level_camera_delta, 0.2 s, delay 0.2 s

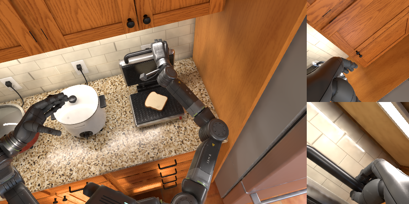R -66 864 836, -12 61 78, -15 -79 59, 5, tips 16 32 124, 21 51 125, 4 52 124, -12 55 121, -28 57 110. L -328 590 332, 100 -8 5, 6 11 -99, 96, tips 15 12 123, 21 -106 124, 4 -106 125, -13 -107 122, -28 -104 102. Camera 1232, -7 85 52, 100 9 0

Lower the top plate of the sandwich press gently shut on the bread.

R525524400495499500495t500511497i500496498m500500500r499500500l501497499 L501500501
